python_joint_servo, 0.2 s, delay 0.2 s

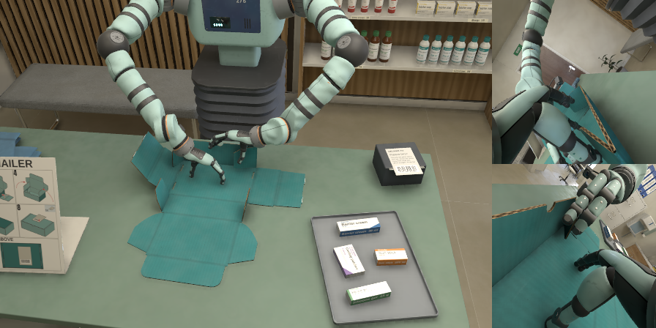R joints 82 32 -108 74 -49 24 112, 491 -16 12, 5 3 -100, 11 99 4, 81, tips 13 -12 103, 18 90 104, 4 90 105. L joints 78 47 -109 90 13 34 28, 428 34 63, 10 -49 -87, 14 87 -47, 81, tips 13 9 103, 18 -87 105, 4 -90 105. Torso joints 320. Base. Camera 1462 311 967, -73 -15 -67, -17 98 -4
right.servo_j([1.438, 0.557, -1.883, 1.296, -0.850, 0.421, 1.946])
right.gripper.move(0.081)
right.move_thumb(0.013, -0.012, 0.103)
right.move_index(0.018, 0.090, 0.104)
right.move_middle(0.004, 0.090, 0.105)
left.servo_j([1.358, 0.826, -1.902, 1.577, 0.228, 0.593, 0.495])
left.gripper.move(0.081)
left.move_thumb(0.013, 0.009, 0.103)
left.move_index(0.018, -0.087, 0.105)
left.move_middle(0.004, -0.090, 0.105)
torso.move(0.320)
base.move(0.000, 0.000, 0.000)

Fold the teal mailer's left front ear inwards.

right.servo_j([1.427, 0.535, -1.890, 1.265, -0.853, 0.433, 1.940])
right.gripper.move(0.074)
right.move_thumb(0.013, -0.006, 0.104)
right.move_index(0.018, 0.090, 0.105)
right.move_middle(0.003, 0.091, 0.106)
left.servo_j([1.371, 0.816, -1.918, 1.571, 0.216, 0.608, 0.504])
left.gripper.move(0.080)
left.move_thumb(0.014, 0.005, 0.103)
left.move_index(0.017, -0.089, 0.104)
left.move_middle(0.004, -0.089, 0.105)
